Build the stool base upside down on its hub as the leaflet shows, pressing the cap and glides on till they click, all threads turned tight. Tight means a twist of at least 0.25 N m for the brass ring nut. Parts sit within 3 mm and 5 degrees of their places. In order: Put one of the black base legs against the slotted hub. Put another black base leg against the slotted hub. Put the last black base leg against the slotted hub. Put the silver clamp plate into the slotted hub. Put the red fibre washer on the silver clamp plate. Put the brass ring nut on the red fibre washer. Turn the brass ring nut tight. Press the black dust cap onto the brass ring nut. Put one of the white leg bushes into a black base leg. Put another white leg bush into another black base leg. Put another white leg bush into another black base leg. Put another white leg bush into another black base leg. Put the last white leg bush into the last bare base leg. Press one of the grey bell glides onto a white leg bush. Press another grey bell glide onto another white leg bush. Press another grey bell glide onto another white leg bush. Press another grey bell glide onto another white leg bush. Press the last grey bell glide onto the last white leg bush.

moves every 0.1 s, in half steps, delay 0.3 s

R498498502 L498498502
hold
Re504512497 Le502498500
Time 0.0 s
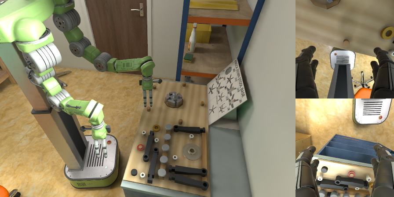C544 R439714390500600500496500600126t518426647i518574647m482574647r482426647e380677432 L496714476500600500505500400126t518574647i518426647m482426647r482574647e426667507

hold
R498498500
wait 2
B500500501
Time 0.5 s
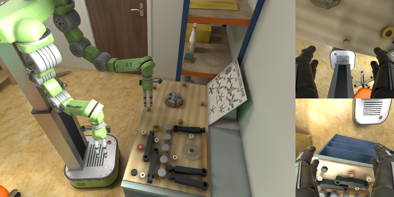C544 R439714390500600500496500600126t518426647i518574647m482574647r482426647e380678432 L496714476500600500505500400126t518574647i518426647m482426647r482574647e426667507

B503496508
B509489522
B516481537
B521474550
B526469560
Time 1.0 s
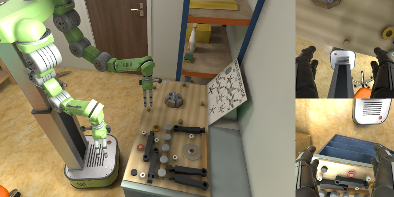C544 R441714390500600500494500600126t518426647i518574647m482574647r482426647e383678430 L496714478500600500506500400126t518574647i518426647m482426647r482574647e427667506

B529466568
B531465571
L498500502 B530466570
B528469565
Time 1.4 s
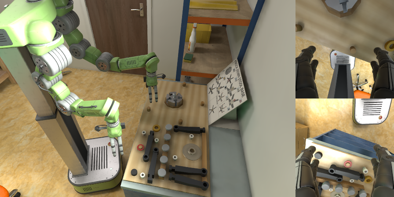C544 R464714392500600500478500598126t518426647i518574647m482574647r482426647e402678423 L505714488500600500522500402126t518574647i518426647m482426647r482574647e433667505

B524473556
B519477545
B513484532
B507492517
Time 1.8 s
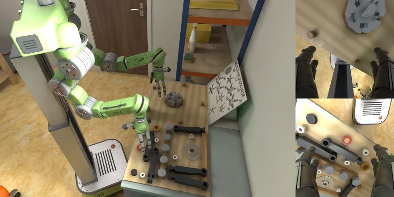C544 R494715402499600500458500591126t518426647i518574647m482574647r482426647e425678419 L514715503500600500542500409126t518574647i518426647m482426647r482574647e439667506

hold
hold
hold
hold
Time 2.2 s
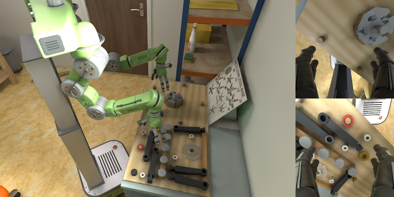C544 R505715407499600500451500587126t518426647i518574647m482574647r482426647e432678418 L517715510500600500549500413126t518574647i518426647m482426647r482574647e440667506

hold
hold
hold
hold
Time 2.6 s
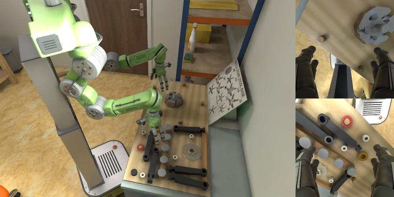C544 R504714407500600500451500587126t518426647i518574647m482574647r482426647e433678418 L516714510500600500549500413126t518574647i518426647m482426647r482574647e441667506

hold
R518508497500502500500t500503500i500497500m500497500r500503500 L487474508
R547518492500504500500t500509500i500491500m500491500r500509500e547500492 L479452520e498494502
R580514483500506500500t500512500i500488500m500488500r500512500 L458448543
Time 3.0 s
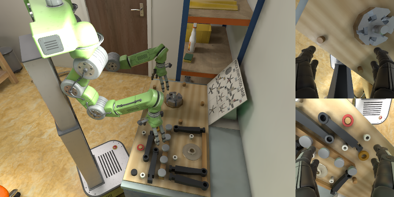C544 R504714407500600500451500587126t518426647i518574647m482574647r482426647e433678418 L517714510500600500549500413126t518574647i518426647m482426647r482574647e441667506

R601506472500508498500t500510500i500489500m500489500r500511500 L435454565
R604498453500510498500t500507500i500489500m500489500r500511500 L420472580
R599494436499510496500t500505500i500489500m500489500r500511500 L413486587
R595494424499510496500t500505500i500489500m500489500r500511500 L407496590
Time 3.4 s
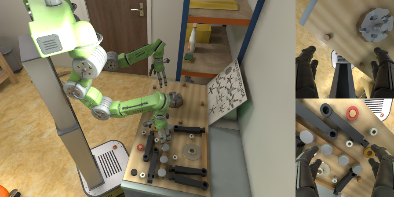C544 R517718404499600500454499589110t518437647i518563647m482563647r482437647e448678416 L510705516501600500549500413126t518574647i518426647m482426647r482574647e435666509

R592496418499510496500t500506500i500489500m500489500r500511500 L407498590
R590496419497510496500t500507500i500489500m500489500r500511500 L409500589
R592496418497510496500t500508500i500489500m500489500r500511500 L409502589
R592496418497510496500t500509500i500489500m500489500r500511500e549484474 L408500585e441448501
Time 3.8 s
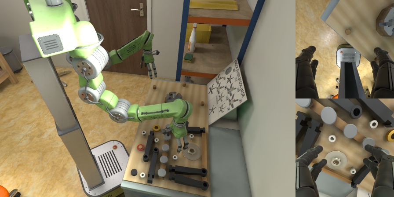C544 R539718390499600501461499592090t518444647i518550647m482550647r482450647e471675408 L492703535501600500549499413126t518574647i518426647m482426647r482574647e420666514

R589496421499510496500t500509500i500488500m500488500r500512500 L406500582e445450499
R578502429500510498500t500509500i500495500m500495500r500505500 L409506563
R562512444498508498500t500509500i500494500m500494500r500506500 L420514543
R537522466t500512500 L445520525
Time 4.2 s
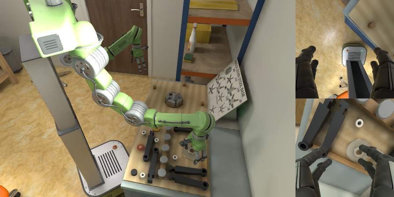C544 R559718372500600500468500595067t518454647i518537647m482537647r482463647e491668397 L473703554500600499549499413126t518574647i518426647m482426647r482574647e408659515

R516526485499502496500t500507499i500486497m500486497r500514497e511472492 L468526513e491508495
R504518497t500502499i500499499m500499499r500501499e502484498 L485518506e495510497
Rt500503499i500498499m500498499r500502499e498498500
Rt500502500i500506501m500506501r500494501
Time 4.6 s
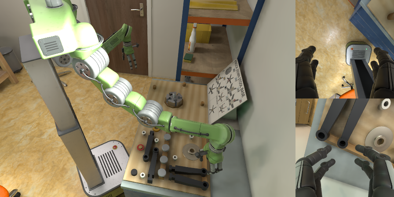C544 R570722361498600501472499596047t518467647i518530647m482530647r482470647e500658391 L459706562500600500549500413126t518574647i518426647m482426647r482574647e402661513

hold
Ri500503501m500503501r500497501
hold
R496496501 L494500501
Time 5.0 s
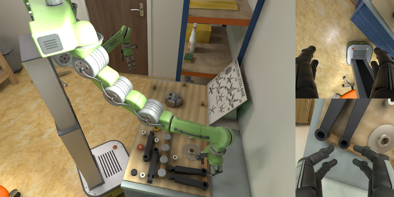C544 R571724361500600500472500596042t518470646i518528646m482528646r482472646e500658391 L458708563500600500549500413126t518574647i518426647m482426647r482574647e402662513

R494494503
hold
L496498501
R498498500
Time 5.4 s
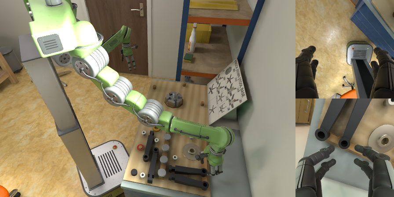C544 R571723361500600500472500596044t518470646i518530647m482530647r482470647e500659391 L458708562500600500549500413126t518574647i518426647m482426647r482574647e401662512

hold
R498510498 L498500500
R498530498
R498542498498502498500
R498540500
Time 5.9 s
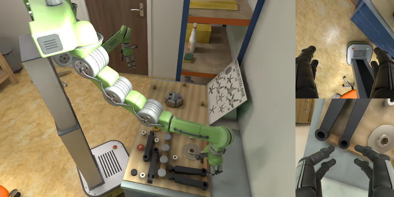C544 R571724361500600500472500596044t518470646i518530647m482530647r482470647e500659391 L458708562500600500549500413126t518574647i518426647m482426647r482574647e401662512

R498528500500500498500
R498514500
hold
hold
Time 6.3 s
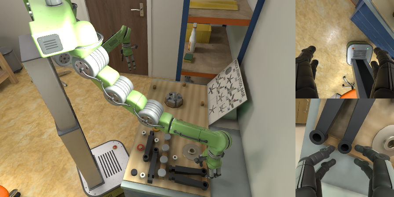C544 R571732361500600500473500596044t518470646i518530647m482530647r482470647e500659391 L458708562500600500549500413126t518574647i518426647m482426647r482574647e401662513

hold
hold
Rt500505500i500494500m500494500r500506500
R496498503t500511500i500489500m500489500r500511500
Rt500504499i500493498m500493498r500507498
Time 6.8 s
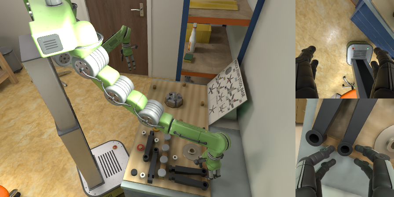C544 R571734361501600500473500596044t518470646i518530647m482530647r482470647e500659391 L458708562500600500549500413126t518574647i518426647m482426647r482574647e401662512

Rt500514495i500478492m500478492r500522492
Rt500499500i500499500m500497500r500503500
Rt500510497i500486496m500488497r500512497
Rt500522491i500470487m500479490r500521490
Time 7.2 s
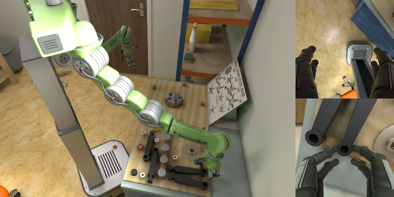C544 R571734361501600500473500596028t518477645i518521645m482518645r482482645e500659391 L458708562500600500549500413126t518574647i518426647m482426647r482574647e401662513

Rt500532485i500458476m500465478r500535478
Rt500527488i500463481m500478487r500522487
R499496508500498502500t500525489i500466483m500482490r500518490
R503496516t500522491i500469486m500486493r500514493
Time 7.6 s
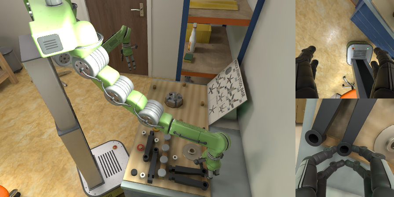C544 R571734361501600500473500596025t518479645i518520646m482505641r482495641e500659391 L458708562500600500549500413126t518574647i518426647m482426647r482574647e401662512

R508494525500500500500t500519493i500473488m500489495r500511495
R511496531t500518494i500475490m500491496r500509496
R510496527t500516495i500476491m500493497r500507497
R505496519t500515495i500478492m500494498r500506498
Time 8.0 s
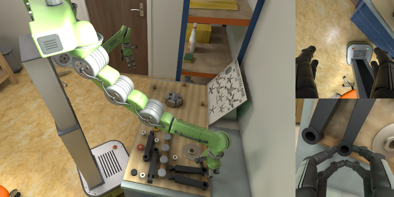C544 R572734364500600500472500596025t518479646i518520646m482505641r482495641e501659392 L458708562500600500549500413126t518574647i518426647m482426647r482574647e401662512

R500496510t500514495i500480493m500496498r500504498
Rt500512496i500483494m500499499r500501499
Rt500510497i500485495m500501500r500499500
Rt500509497i500487496m500502501r500498501
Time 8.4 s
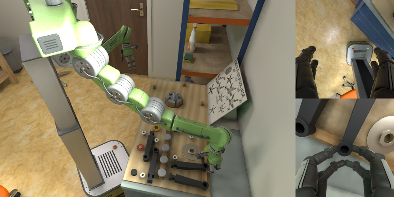C544 R574734368500600500472500596026t518479646i518521646m482506642r482494642e502658394 L458708562500600500549500413126t518574647i518426647m482426647r482574647e401662512

Rt500507498i500490497
Rt500503499i500497499m500499500r500501500
Rt500499500i500501500m500499499r500501499
Ri500501500m500500499r500500499
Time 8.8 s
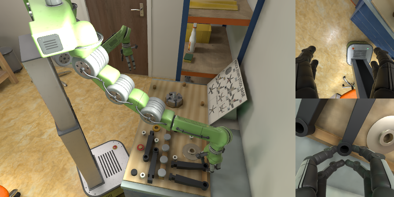C544 R574734368500600500472500596027t518478647i518521647m482508643r482492643e502658394 L458708562500600500549500413126t518574647i518426647m482426647r482574647e401662512

Rt500498500i500501500m500502500r500498500
Rt500498500i500502500m500503500r500497500
Rt500495500i500505500m500509502r500491502
Rt500489500i500510500m500519503r500481503
Rt500485500i500515500m500525504r500475504
Rt500487500i500514500m500523503r500477503
Rt500493500i500509500m500516502r500485502
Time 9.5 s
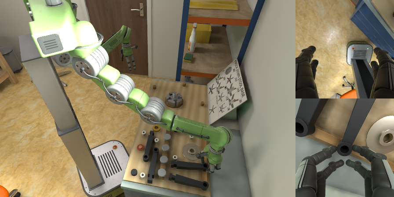C544 R574733368500600500472500596036t518473647i518526647m482513643r482487643e502658394 L458708562500600500549500413126t518574647i518426647m482426647r482574647e401662512

Rr500492501
Rm500504500r500496500
hold
hold
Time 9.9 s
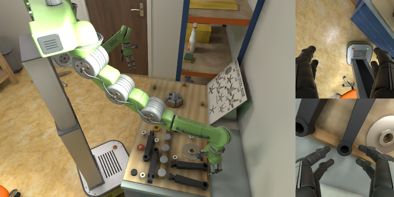C544 R574734368500600500472500596065t518459647i518540647m482538647r482462647e502658394 L458708562500600500549500413126t518574647i518426647m482426647r482574647e401662512

hold
R498492500
R496472501
R490452502500504500500
R460446504500516500500
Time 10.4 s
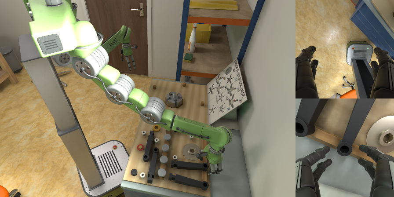C544 R574733368500600500472500596065t518459647i518541647m482541647r482459647e502658394 L458708562500600500549500413126t518574647i518426647m482426647r482574647e401662512

R424450508500530500500
R400468510500540500500
R392488509500544502500
R404510509503540504500
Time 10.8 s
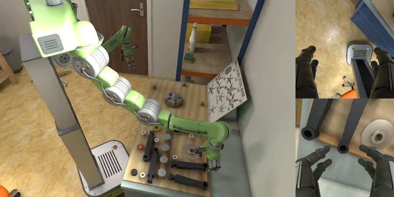C544 R566723369501600500484500599065t518459647i518541647m482541647r482459647e494666397 L458708562500600500549500413126t518574647i518426647m482426647r482574647e401662512

R426522506503532504500
R456530503500518502500
R480530501500508502500
R492518501
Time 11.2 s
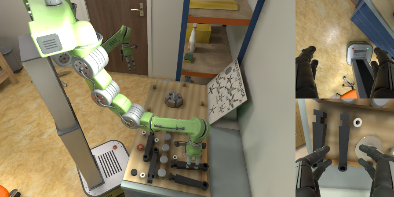C544 R547723371501600500512500599066t518459647i518541647m482541647r482459647e477676401 L457708562500600500549500413126t518574647i518426647m482426647r482574647e401662513

hold
hold
hold
R497522496500498500500t500506500i500494500m500494500r500506500
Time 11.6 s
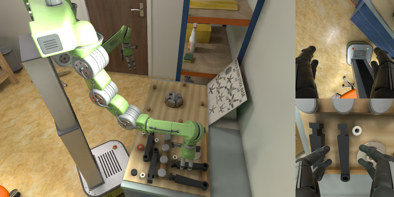C544 R544728371500600500516500599066t518459647i518541647m482541647r482459647e475678402 L458708562500600500549500413126t518574647i518426647m482426647r482574647e402662513

R497546494500496500500t500511500i500489500m500489500r500511500
R497548496t500512500i500488500m500488500r500512500
R498536500t500512500i500488500m500488500r500512500
R498522500498500498500t500513500i500487500m500488500r500512500
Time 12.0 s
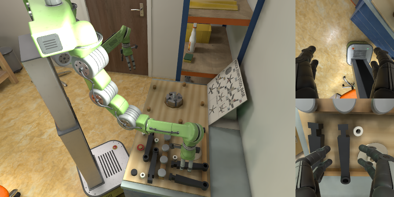C544 R544733371499600500514500599056t518464647i518536647m482536647r482464647e475679402 L457708562500600500549500413126t518574647i518426647m482426647r482574647e401662513

R496510501t500513500i500487500m500488500r500512500
Rt500504499i500494499m500495499r500505499
Rt500513495i500480492m500481493r500518493
Rt500525487i500464480m500465481r500533482
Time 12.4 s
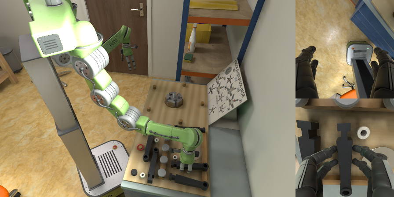C544 R544739370500600500514500599028t518479647i518523647m482522647r482478647e474680402 L458708562500600500549500413126t518574647i518426647m482426647r482574647e401662513

Rt500533482i500456472m500457474r500542474
Ri500457473
Rt500531483i500457474
Rm500459475r500540476
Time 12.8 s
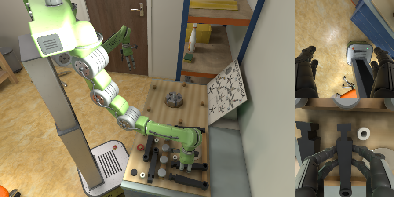C544 R544739370500600500514500599024t518480646i518521646m482520646r482481645e474680402 L458708562500600500549500413126t518574647i518426647m482426647r482574647e401662513

hold
R498492500
R498470500
R497444505500498500500
R494420525500488500500
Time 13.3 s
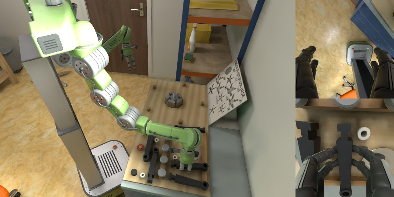C544 R544738370500600500514500599024t518481646i518521646m482520646r482481645e474680402 L458708562500600500549500413126t518574647i518426647m482426647r482574647e401662513

R490408550500476500500
R487416581500462500500
R484436604500450500500
R482460616500442502500
